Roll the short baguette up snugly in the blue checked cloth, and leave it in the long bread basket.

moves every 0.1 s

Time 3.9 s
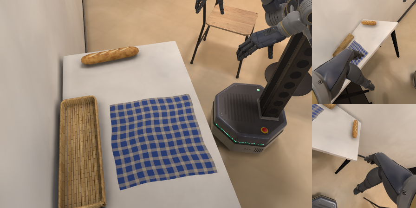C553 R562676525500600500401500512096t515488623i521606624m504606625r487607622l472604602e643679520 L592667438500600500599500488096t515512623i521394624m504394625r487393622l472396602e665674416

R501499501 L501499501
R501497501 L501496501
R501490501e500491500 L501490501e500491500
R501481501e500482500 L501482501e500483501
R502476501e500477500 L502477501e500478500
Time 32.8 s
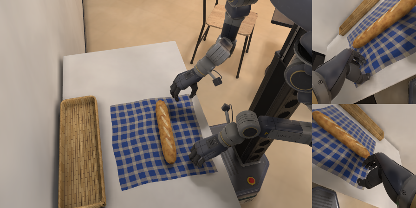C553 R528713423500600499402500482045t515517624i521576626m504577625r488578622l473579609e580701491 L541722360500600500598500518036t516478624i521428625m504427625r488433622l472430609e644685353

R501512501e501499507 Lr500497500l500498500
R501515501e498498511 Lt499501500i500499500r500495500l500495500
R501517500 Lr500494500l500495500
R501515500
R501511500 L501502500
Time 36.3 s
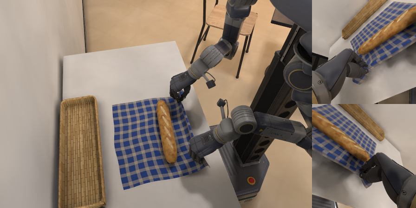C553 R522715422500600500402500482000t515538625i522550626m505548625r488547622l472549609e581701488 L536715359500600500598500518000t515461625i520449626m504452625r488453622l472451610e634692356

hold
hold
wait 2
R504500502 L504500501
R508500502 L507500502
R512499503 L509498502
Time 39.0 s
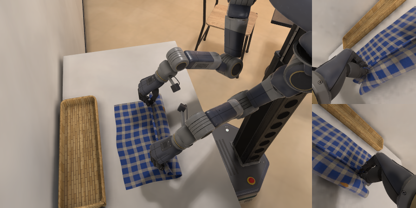C553 R490714416501600500402500482000t515538625i523550626m505548625r488547622l472549609e577697454 L502713352500600500598500518000t515461625i520449626m504452625r488453622l472451610e581695399

R498505501t501515495i498492497m500498499r500501500l500501500 L499506500t502483494i500510496m500503498r500499500l500499500
R498503500t501506498i498501500m499506500r499508501l499507501 L499503500t501494497i500501499m500495500r499492500l498493501
R498501500t500493499i499513501m499515501r500513501l499518501 L498501500t501508499i500488501m500485501r500485501l497483501
R498500500t500486500i499514500m500518501r500516500l500520500 L497499500t500515500i499483501m500482501r500483500l500483500
R497499500t500485501i500518500m500513500l501513499 L497499500t500517500i500483499m500488499r501489500l501488499
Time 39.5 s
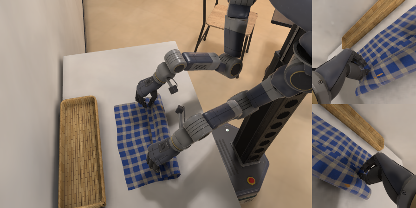C553 R488716416500600500402500482012t515533624i521559626m504561626r487559622l471565610e577697454 L500715352500600500598500518012t515467624i521439627m504439626r487440622l470436611e580695399

R497499500i500511499m500508500r500508499l501507499 L498499500t500511500i500491498m500491499r500492499l501494499
R498499500t500497500r500506500 L498499500t500503500i500497499r500494500l501495499
R498499499m500502500 L498499500r500496500e494497504
R498499499 L498498500r500498500
R498497500 L497494500
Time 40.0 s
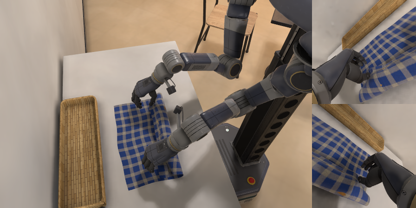C553 R487715415500600500402500482030t515524624i521569625m504569626r487569622l472571609e576696452 L499715352500600500598500518031t515476624i521431625m504431625r488431622l472429609e578694400

R498494501 L498488501
R498489501 L501480504500501501500
R499484501 L507476509500502504500t500507500i500493500m500493500r500493500l500493500
R500479501500500501500 L516480518500504507500t500515500i500485500m500485500r500485500l500485500
R502480503t500493500i500506500m500507500r500507500l500507500 L521487523500505508500t500522500i500478500m500481501r500483501l500480499
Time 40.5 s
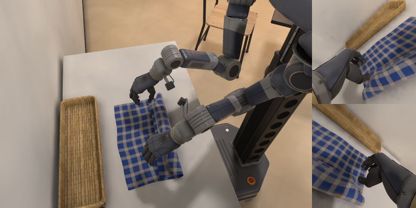C553 R485709415500600500402500482030t515524624i521570625m504569625r487569622l472571609e574695448 L501705356494600500599506515044t515482625i521424626m504423625r487423622l472421609e580694401

R502485505500500502500t500485500i500515500m500515500r500512500l500514500 L518494520500504507500t500526500i500475500m500478501r500477500l500481496
R501491505500500502500t500478500i500522500m500518500r500520500l500518499 L514499515500503506500t500521499i500481499m500477500r500479499l501485494
R500494506500500502500t500482500m500517500r500518500l501514499 L512501514500503505500t500514498l500489494e536509480
R500494506 L512500513500503505500i500494498r500491499e538509468
R501493506499500502500i500503500 L512499513499503505500i500496499e543507442
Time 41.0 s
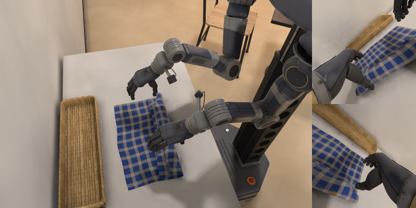C553 R485703418497600500402497482075t515501625i521592625m504591626r487592622l473592608e573694448 L508704365482598500598518508096t515511623i521397625m504394626r487396621l473399604e602701389

R501493507499500502500l500503499 L512498513499503506500l499496498e544499421
R501494508500500503500 L513499515500503506500e539488422
R501494510500501503500 L515501516501503506500
R501494511499500503500 L515501517500503506500
R500494512499500503500e504503504 L516501518500504506500
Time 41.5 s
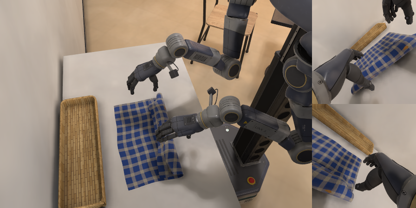C553 R485700422492600498402491482078t515500624i521593626m504593626r487593622l473595607e574696451 L515704373471596500596529502096t515512623i521394624m504394625r487393621l472396602e623695354

R500492516499500505500e504503506 L520501525500505509500
R500490519499500506500 L525501529499506511500
R501491516499500505500 L523500526500506509500
R501494511499500503500 L515500519501505506500
R500497506 L507501510
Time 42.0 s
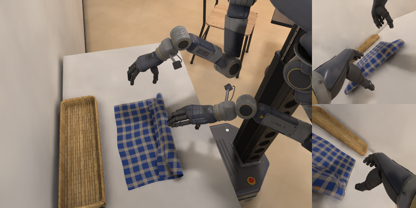C553 R485695430483599496403483482078t515500624i521593626m504593626r487593622l473595607e576698456 L525704385456590503590544493096t515512623i521394624m504394625r487393621l472395602e638685345

hold
hold
hold
hold
Lt517492502i501494497m500497500r500499500
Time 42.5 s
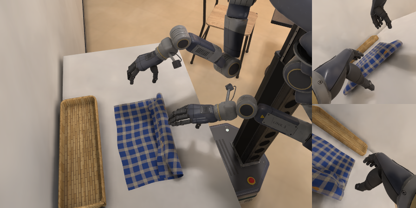C553 R485695430483599496403483482078t515500624i521593626m504593626r487593622l473595607e576698456 L525704386456590504590544493096t515512623i521394624m504394625r487393621l472395602e639684345

L501499501t548462497i502484492m500484497r499492498l499498499
Lt559431480i504470481m500470490r498481492l497497498
Lt537412460i504473480m501462481r497475486l492489492
Lt496419454m501474485r496473481l490484485
Lt478449469i502493493m501487489
